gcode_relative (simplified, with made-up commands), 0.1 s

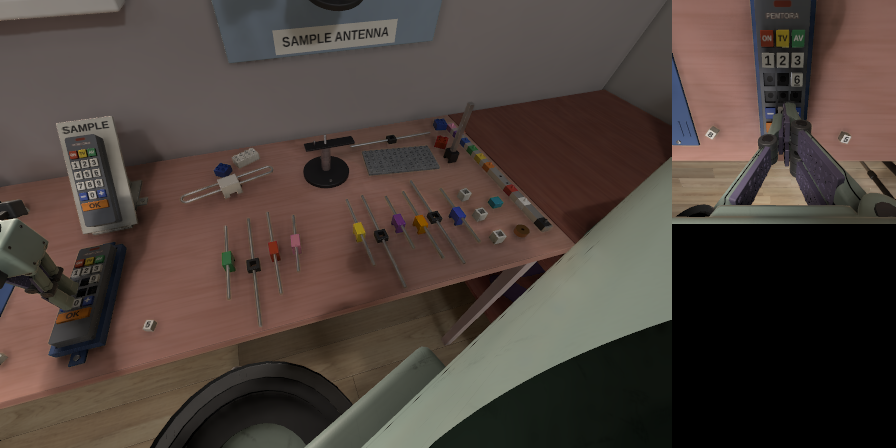R 633 195 74, 0 0 -100, -34 -94 0, 0. Base. Camera 218 -44 495, 51 -37 -78, -58 -81 0

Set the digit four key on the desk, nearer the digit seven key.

G91 G1 X-7.6 Y-14.6 Z8.6 A0.0 B0.0 C-3.9 S26.0
